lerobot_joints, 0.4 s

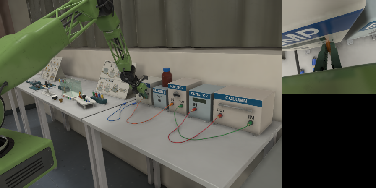R joints -7 62 88 79 -14 -57, 1082 66 49, 54 -18 -82, -32 -95 0, 11. Torso joints 816. Base. Camera -135 -573 489, 84 47 -28, 46 -88 -8
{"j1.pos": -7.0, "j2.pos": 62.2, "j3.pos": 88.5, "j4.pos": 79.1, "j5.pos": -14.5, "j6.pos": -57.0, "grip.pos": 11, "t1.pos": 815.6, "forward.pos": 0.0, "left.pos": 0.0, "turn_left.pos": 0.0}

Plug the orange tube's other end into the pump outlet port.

{"j1.pos": -7.0, "j2.pos": 62.2, "j3.pos": 88.5, "j4.pos": 79.2, "j5.pos": -14.5, "j6.pos": -57.0, "grip.pos": 21, "t1.pos": 815.6, "forward.pos": 0.0, "left.pos": 0.0, "turn_left.pos": 0.0}
